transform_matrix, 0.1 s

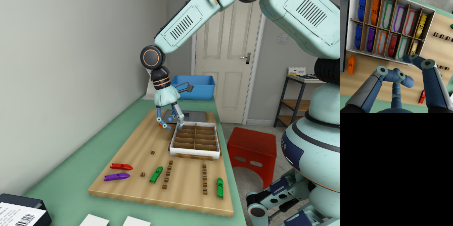R 484 59 908, -28 -2 -96, 20 98 -8, 34, tips 0 27 106, 21 12 147, -21 12 147. Base. Camera 378 592 1181, 21 -90 -39, -97 -22 -2
matrix: -0.939 0.195 -0.284 0.484 0.209 0.978 -0.019 0.059 0.274 -0.078 -0.959 0.908; gripper: 0.034; thumb: 0.000 0.027 0.106; index: 0.021 0.012 0.147; middle: -0.021 0.012 0.147
base: 0.000 0.000 0.000

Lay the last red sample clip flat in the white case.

matrix: -0.970 -0.103 -0.220 0.512 -0.103 0.995 -0.015 0.087 0.220 0.008 -0.975 0.908; thumb: 0.000 0.027 0.105; middle: -0.020 0.012 0.147
